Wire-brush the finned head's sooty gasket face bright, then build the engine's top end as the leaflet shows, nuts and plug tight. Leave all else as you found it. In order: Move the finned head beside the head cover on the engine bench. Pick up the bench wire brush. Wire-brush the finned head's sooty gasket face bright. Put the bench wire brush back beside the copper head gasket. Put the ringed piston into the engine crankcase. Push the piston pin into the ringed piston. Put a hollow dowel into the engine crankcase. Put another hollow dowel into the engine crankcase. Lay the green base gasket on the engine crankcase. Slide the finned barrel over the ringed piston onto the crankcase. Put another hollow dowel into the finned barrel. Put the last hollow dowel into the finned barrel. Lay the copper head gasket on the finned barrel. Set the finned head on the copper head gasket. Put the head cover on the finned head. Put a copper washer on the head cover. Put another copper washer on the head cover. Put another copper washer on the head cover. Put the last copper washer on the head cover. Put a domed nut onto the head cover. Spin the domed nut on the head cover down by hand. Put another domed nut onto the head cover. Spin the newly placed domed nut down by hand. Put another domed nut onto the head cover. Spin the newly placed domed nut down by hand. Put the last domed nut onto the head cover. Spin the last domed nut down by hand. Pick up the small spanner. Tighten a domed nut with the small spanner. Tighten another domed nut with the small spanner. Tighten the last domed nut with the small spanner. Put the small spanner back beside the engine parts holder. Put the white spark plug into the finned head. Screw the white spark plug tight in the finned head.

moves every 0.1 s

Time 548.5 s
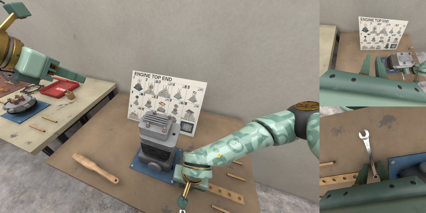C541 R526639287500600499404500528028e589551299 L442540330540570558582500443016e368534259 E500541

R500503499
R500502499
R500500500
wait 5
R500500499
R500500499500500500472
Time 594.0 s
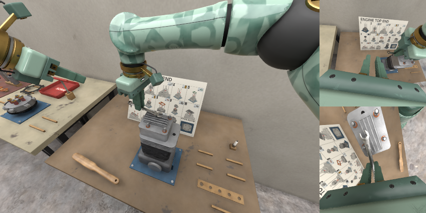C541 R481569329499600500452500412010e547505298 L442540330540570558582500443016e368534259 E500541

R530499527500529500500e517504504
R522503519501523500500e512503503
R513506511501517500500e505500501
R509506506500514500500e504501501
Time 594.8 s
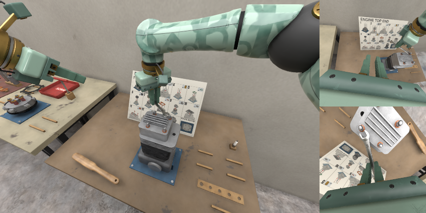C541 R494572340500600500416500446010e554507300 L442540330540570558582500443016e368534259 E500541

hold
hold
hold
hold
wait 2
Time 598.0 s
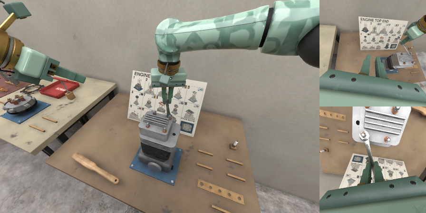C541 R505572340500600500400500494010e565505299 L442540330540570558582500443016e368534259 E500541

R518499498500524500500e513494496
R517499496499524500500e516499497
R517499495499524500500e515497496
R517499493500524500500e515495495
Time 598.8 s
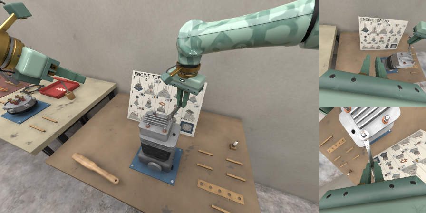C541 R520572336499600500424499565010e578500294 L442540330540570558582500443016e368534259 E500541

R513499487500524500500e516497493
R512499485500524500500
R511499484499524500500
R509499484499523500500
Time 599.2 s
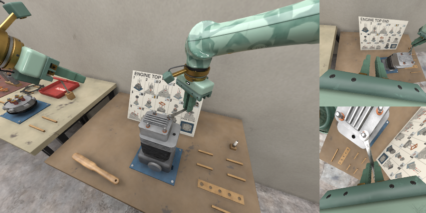C541 R525572330499600500452499588010e583497291 L442540330540570558582500443016e368534259 E500541

R508499483499523500500
R507500482499524500500
R505500483499522500500
R503499488499513500500
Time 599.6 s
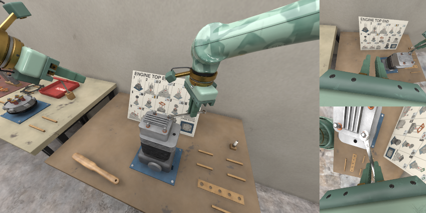C541 R527572324499600500485500599010e585492286 L442540330540570558582500443016e368534259 E500541

hold
R502499498500500500500
hold
hold
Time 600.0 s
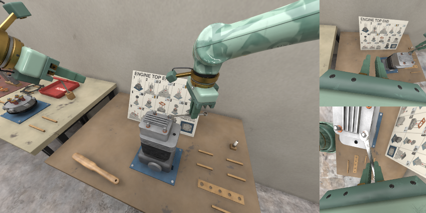C541 R527572323499600500489500599010e585491285 L442540330540570558582500443016e368534259 E500541

R501499503499493499500
R501499507499487499500
R502500506500489499500
R504500503
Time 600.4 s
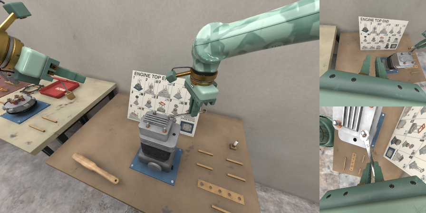C541 R528572325500600500478500598010e585493287 L442540330540570558582500443016e368534259 E500541

R507499502
R508499504500496499500
R504499513499485499500
R497499522499473500500
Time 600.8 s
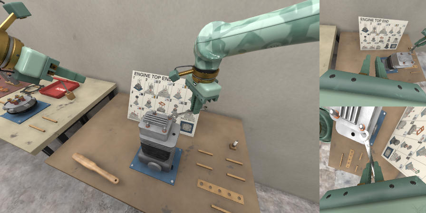C541 R530572329501600499465501594010e586495288 L442540330540570559582500443016e368534259 E500541

R490500526500468500500
R485500524501468500500
R482499520501469499500
R480499517501469499500
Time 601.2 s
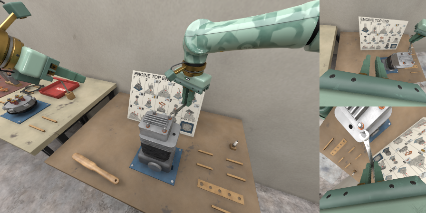C541 R523572339501600500427501568010e580503295 L442540330540570558582500443016e368534259 E500541

R478499515500469500500
R477499513500469500500
R475499509500469500500
R474499506501469500500
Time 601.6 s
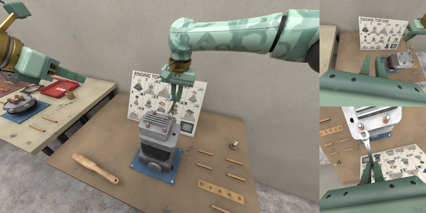C541 R513572344500600500404500528010e571509300 L442540330540570558582500443016e368534259 E500541

R474499504501469500500
R473499501500469499500
R473500497500469499500
R473500495500468500500
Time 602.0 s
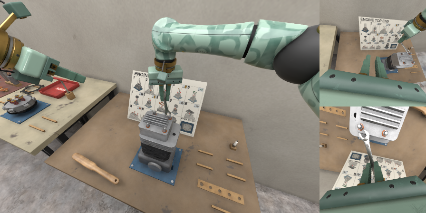C541 R502572344501600500401501483010e562514302 L442540330540570558582500443016e368534259 E500541

R475499492500469500500
R476499489500469500500
R479499486501471500500
R483500485501474500500
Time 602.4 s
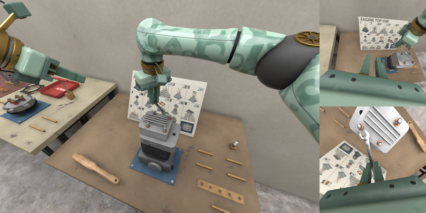C541 R493572339500600501418501443010e556517303 L442540330540570558582500443016e368534259 E500541

R490500488500482500500
R495499493500490500500
R498499496500496500500
R500500498
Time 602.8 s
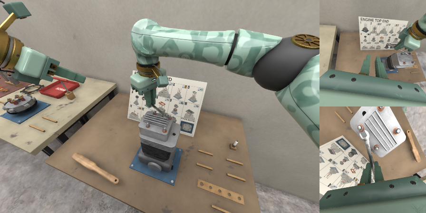C541 R490572337500600501427500432010e555518303 L442540330540570558582500443016e368534259 E500541

hold
hold
R500499500
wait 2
R501499499
R502499498499499500500
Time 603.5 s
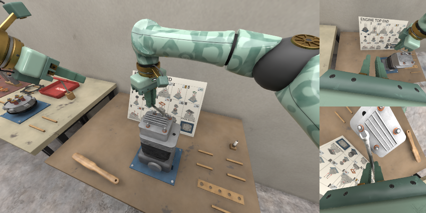C541 R490572337500600501427500432010e555518304 L442540330540570558582500443016e368534259 E500541

R503499497
R504500497
R504500497
R500499499
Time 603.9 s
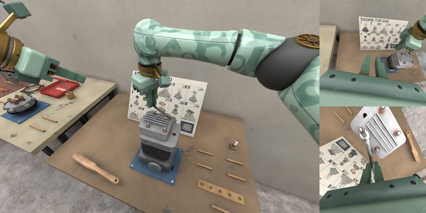C541 R492572336499600500427499432010e557518303 L442540330540570558582500443016e368534259 E500541

R500499499
hold
hold
hold
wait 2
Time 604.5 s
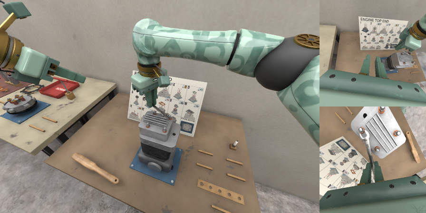C541 R491572336500600500427500431010e556518304 L442540330540570558582500443016e368534259 E500541

R500500498500498499500
R498500496500495499500
R499500496500495500500
hold
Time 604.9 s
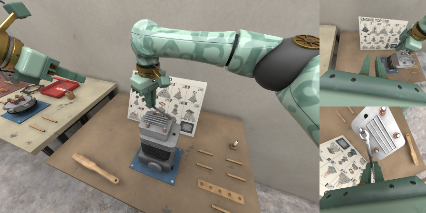C541 R491572335500600500431500428010e556519304 L442540330540570558582500443016e368534259 E500541

R502499501500503500500
R503499503500506500500
R504499503500507500500
R505499503500507500500
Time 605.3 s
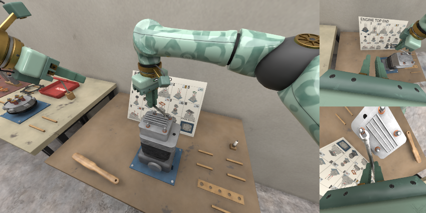C541 R492572336500600500425500434010e556518304 L442540330540570558582500443016e368534259 E500541

R506499503500507500500
R506499502500507500500
R506499503500507500500
R506499503500508500500
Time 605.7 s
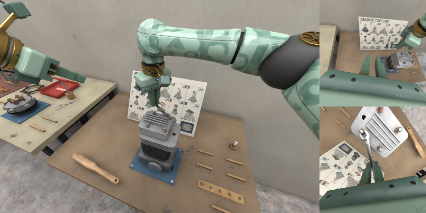C541 R494572338500600499418499443010e558517303 L442540330540570558582500443016e368534259 E500541

R508499504500510500500
R509499504501511500500
R511499504501512499500
R511500503500511499500
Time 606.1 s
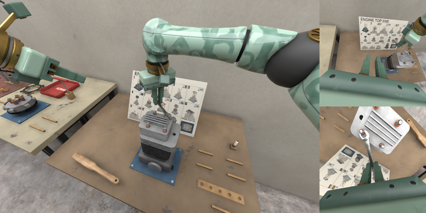C541 R497572339499600500410499457010e560516303 L442540330540570558582500443016e368534259 E500541

R508500502500507499500
R505500500500503499500
hold
hold
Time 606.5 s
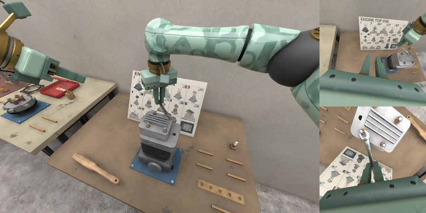C541 R498572340500600500408499461010e561516303 L442540330540570558582500443016e368534259 E500541

R503499499500500500500
R506499500500505500500
R510500501500510499500
R513500501500513499500
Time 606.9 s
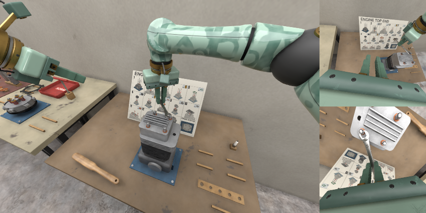C541 R500572341499600500405499470010e562515303 L442540330540570558582500443016e368534259 E500541

R514500501500514499500
R515499499500515500500
R514499498499514500500
R514500497499514499500
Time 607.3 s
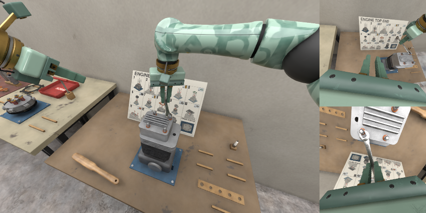C542 R505572341499600500400499491010e566513302 L442540330540570558582500443016e368534259 E500541

R514500496499514499500
R514499495499513499500
R513500494499513499500
R513500494499514499500
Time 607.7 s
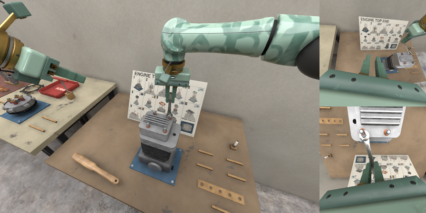C542 R509572342499600501401499513010e570511300 L442540330540570558582500443016e368534259 E500541

R513500493499513500500
R509500493498508500500
R505499494
hold
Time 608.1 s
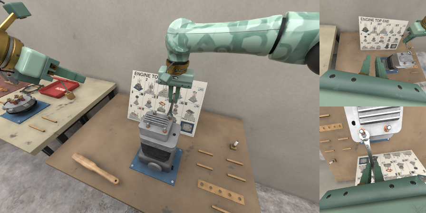C542 R512572341499600501403499523010e572510299 L442540330540570558582500443016e368534259 E500541

R502499494499499499500
hold
hold
hold
R499499496499495499500
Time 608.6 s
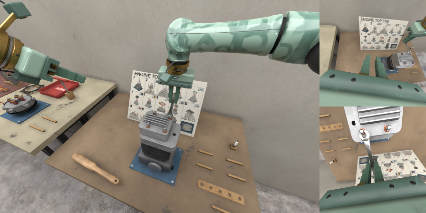C542 R512572341499600501403499523010e572510299 L442540330540570558582500443016e368534259 E500541

R496499496499491499500
hold
R499500497
R503500498499501500500
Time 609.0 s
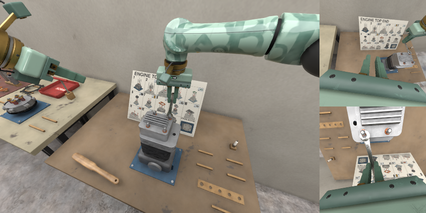C541 R511572341499600500402499517010e571510300 L442540330540570558582500443016e368534259 E500541

R506500497499505500500
R508499497499508500500
R508499497499507499500
R506499497500504499500
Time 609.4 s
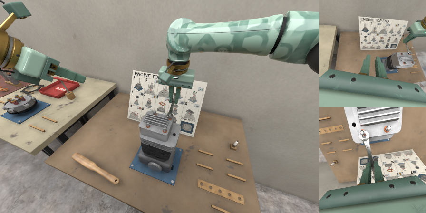C541 R512572341499600500404499527010e572510300 L442540330540570558582500443016e368534259 E500541

hold
R501500499499498499500
R499500499499495499500
R499499499500495499500
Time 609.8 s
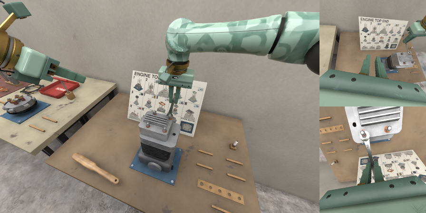C541 R512572341499600499403500525010e572510300 L442540330540570558582500443016e368534259 E500541

hold
hold
R501500499500498500500
R499500499500495500500
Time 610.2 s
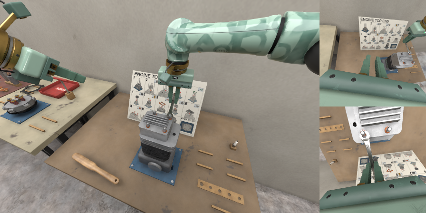C541 R512572341499600500403499523010e572510300 L442540330540570558582500443016e368534259 E500541

R496500499500492500500
R497499499500492499500
R500499498500496499500
R504500498500502500500
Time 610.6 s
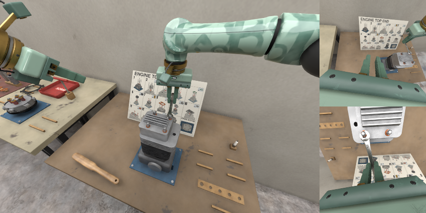C541 R511572341500600500401500517010e571510300 L442540330540570558582500443016e368534259 E500541

R507500497500506500500
R507499498500507500500
R507499498500506499500
R505499498500504499500
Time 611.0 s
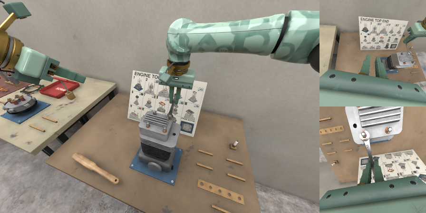C541 R513572340499600500404499527010e573509300 L442540330540570558582500443016e368534259 E500541

R503500498
R501500498500498500500
R499500499500495499500
R499500499500495499500
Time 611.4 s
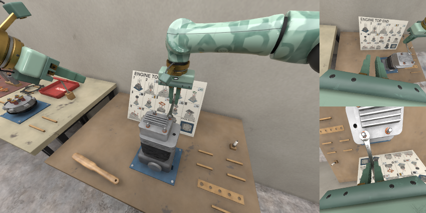C541 R512572340499600500403500525010e572509300 L442540330540570558582500443016e368534259 E500541

hold
R501499499500498500500
hold
hold
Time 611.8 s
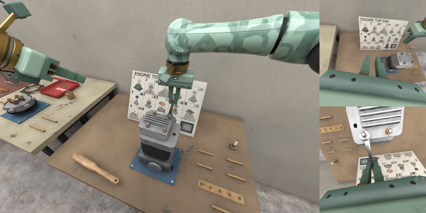C541 R512572340499600500403499523010e572510300 L442540330540570558582500443016e368534259 E500541

R505500498500504499500
R510500497500511499500
R514500495500518499500
R518500492500523500500
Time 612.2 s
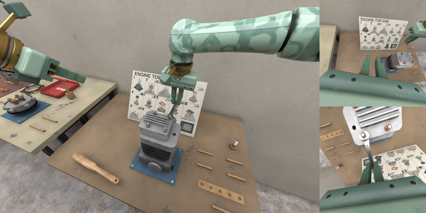C541 R515572339500600500409500541010e575508299 L442540330540570558582500443016e368534259 E500541

R519500490500525500500
R518500488499525500500
R517500487499526499500
R516500486499525499500
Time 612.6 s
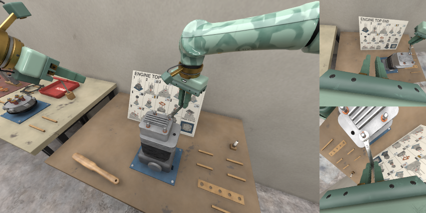C541 R521572335499600501430499571010e581503295 L442540330540570558582500443016e368534259 E500541

R512500489499517499500
hold
hold
hold
R504500497499501499500
